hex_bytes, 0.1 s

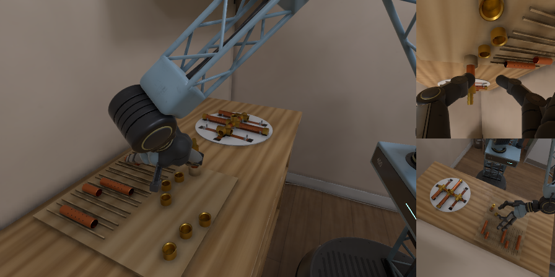R -83 343 530, 7 72 69, -98 -9 19, 38, tips 0 -32 176, 30 124 157, 0 29 178, -30 125 157. Base. Camera 437, 0 47 88, 100 -1 0

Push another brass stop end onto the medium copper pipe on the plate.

83280383C81380B7EFBFF800800800800800800800800800800800800800800800
